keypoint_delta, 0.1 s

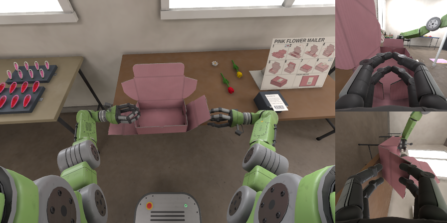R 218 628 396, -97 19 13, -20 -98 -1, 37, tips 18 -26 147, 18 26 147, -18 26 147, -18 -26 147. L -155 606 419, 99 -2 12, 12 -2 -99, 0, tips 18 8 146, 18 -5 146, -18 -5 145, -18 7 146. Base. Head 0 55. Camera 1463, 0 82 57, 100 0 0

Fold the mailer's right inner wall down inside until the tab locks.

R477487507499504493497490493t500495500i500505500m500505500r500495500 L501504500500499494499499503t500497499i500505498m500500499r500498499 B500500500
